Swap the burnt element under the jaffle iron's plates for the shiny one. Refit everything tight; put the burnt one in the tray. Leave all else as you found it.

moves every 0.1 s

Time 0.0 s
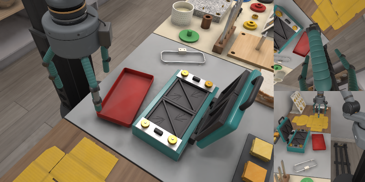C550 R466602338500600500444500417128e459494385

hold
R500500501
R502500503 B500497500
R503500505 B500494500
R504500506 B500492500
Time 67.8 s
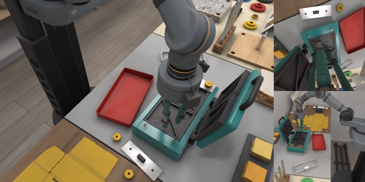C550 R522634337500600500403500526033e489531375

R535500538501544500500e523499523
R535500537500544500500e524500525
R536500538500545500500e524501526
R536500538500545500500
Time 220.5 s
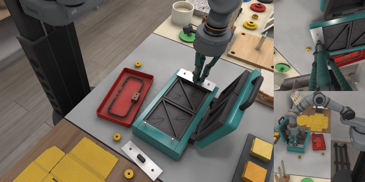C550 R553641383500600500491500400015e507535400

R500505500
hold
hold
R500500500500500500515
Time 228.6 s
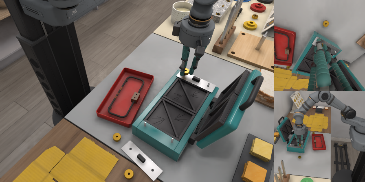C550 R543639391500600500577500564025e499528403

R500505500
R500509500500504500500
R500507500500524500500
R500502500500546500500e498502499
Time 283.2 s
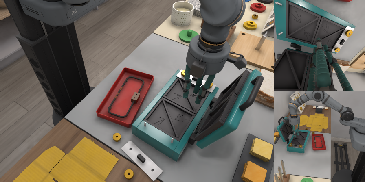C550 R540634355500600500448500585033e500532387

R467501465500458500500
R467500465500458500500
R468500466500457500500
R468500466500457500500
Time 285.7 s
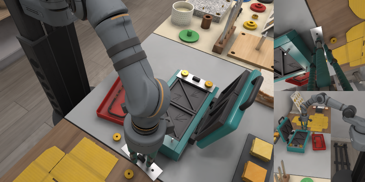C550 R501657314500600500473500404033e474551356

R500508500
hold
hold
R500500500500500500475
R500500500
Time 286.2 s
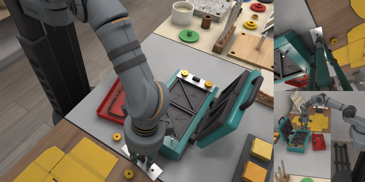C550 R501658314500600500473500404033e474552356

hold
hold
hold
hold
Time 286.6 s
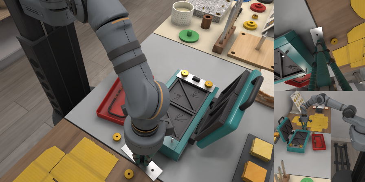C550 R501658314500600500473500404016e474552356

hold
hold
hold
hold
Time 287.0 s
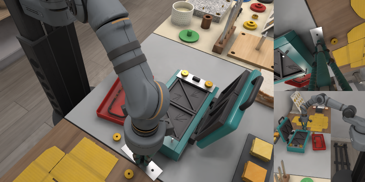C550 R501658314500600500473500404015e474552356

hold
hold
R500487500
R500473500
R500459500
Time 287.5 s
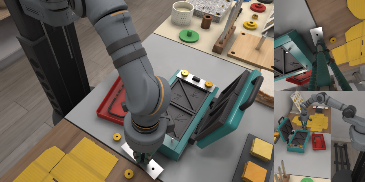C550 R501653314500600500473500404015e473548357

R500453502
R506454508501498500500
R513462515501495500500e501479513
R523478526500491501500e509486517
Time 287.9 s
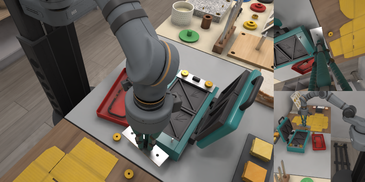C550 R503634317501600500476500403015e472536362

R529494532500489501500e516491519
R525506528500491500500
R516511517501495500500
R506509508501498500500
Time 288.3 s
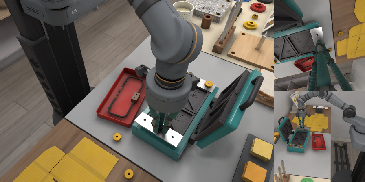C550 R514634328499600500489500401015e478535368

hold
hold
hold
R500502499
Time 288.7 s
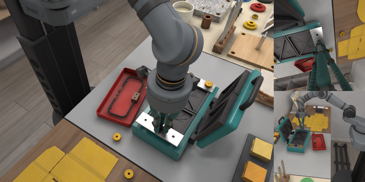C550 R514635329500600500489500401015e479535368

R499505499
R499506499
R500506500
R500504500
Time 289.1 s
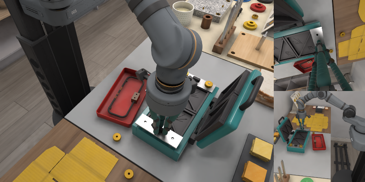C550 R514638329500600500489500401015e479536367

hold
hold
hold
R500503500
R500508500
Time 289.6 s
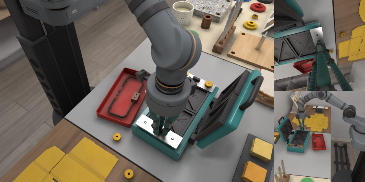C550 R514639329500600500489500401015e479537367

R500510500
R500509500
R500505500
hold
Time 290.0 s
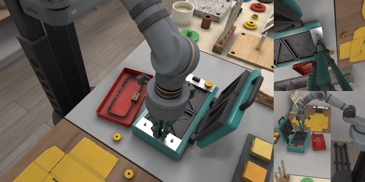C550 R514642329500600500489500401015e480539366

hold
R500500500500499500515
hold
hold
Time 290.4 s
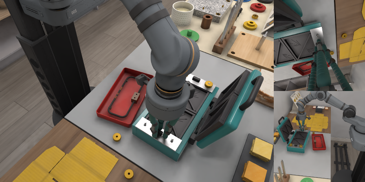C550 R514642329500600500490500400025e480539366

hold
hold
hold
R500495500
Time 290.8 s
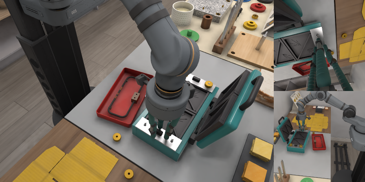C550 R514642329500600500490500400030e480539366

R500485500500498500500
R496480495500493500500
R487482486500487500500
R478488476500483500504
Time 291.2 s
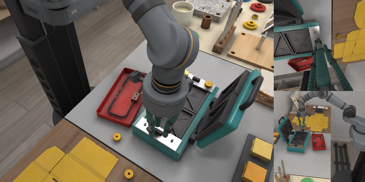C550 R510634325500600500504500400030e477535366

R472495470500482500500
R470500467500481500506
R469501466500481500500
R471503468500481500507
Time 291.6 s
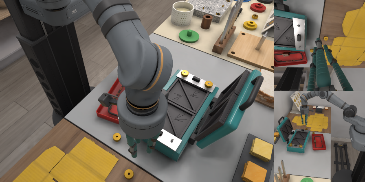C550 R497634311500600500532500405036e469539359

R474508472500481500500
R482518480500481500500
R491532490499481500500
R498538497499483500500
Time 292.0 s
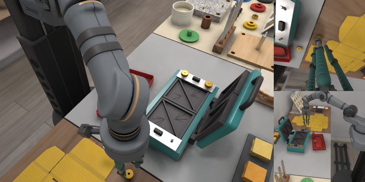C550 R490644304500600501557500418037e464548353

R501535500499486500500
R501523499499490500500
R501510499
hold
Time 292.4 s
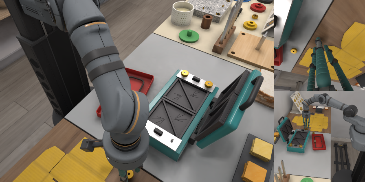C550 R490652304500600500566500425037e465554351

hold
R500500501
hold
R500503500
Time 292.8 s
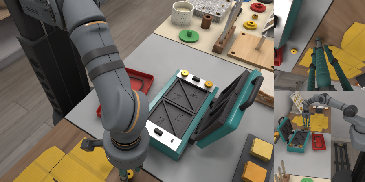C550 R490653304500600500566500425037e465554351

R501510500
R501515500
R500515500
R500510500
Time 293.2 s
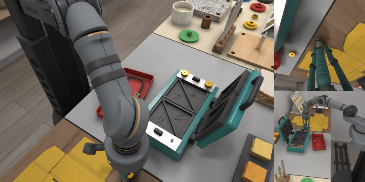C550 R490658304500600500566500425037e466558351

R500505500
hold
hold
R500500500500500500482
hold
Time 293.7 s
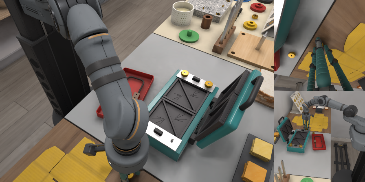C550 R490659304500600500566500425036e466559351

hold
hold
hold
hold
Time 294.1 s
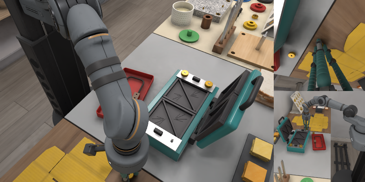C550 R490659304500600500566500425026e466559351

hold
R500500500500500500490
hold
hold
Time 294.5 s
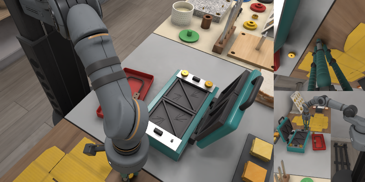C550 R490659304500600500566500425025e466559351

hold
hold
R500487500500496500500
R500473500500492500500
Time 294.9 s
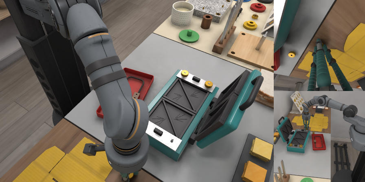C550 R490657304500600500568500427025e466557351

R500460500500487500500
R500455501501484500500
R503456503501483500500
R509462506500482500500
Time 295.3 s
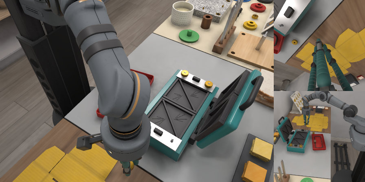C550 R491639304501600500582499443025e464546353

R522477514500482501500
R534491521500482501500
R542499525500482501500
R542501526500482500500e524506514
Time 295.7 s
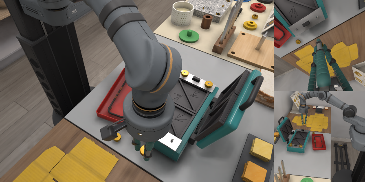C550 R504633312500600500595500468025e472542359

R541500525500482500500
R538501523500483499500
R530507518501486499500
R519512511500488500500
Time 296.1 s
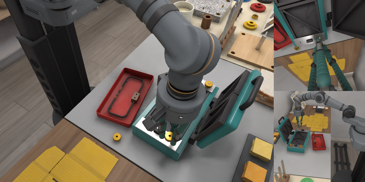C550 R520634322500600500600500492025e482546364

R508508504500493500500
R502502501500498499500
hold
hold
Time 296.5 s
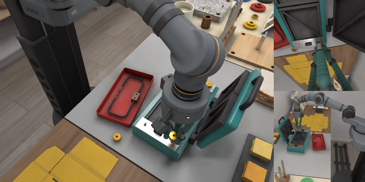C550 R522636322500600500600500499025e484547365

R500502500
R500505500
R500507500
R499506500
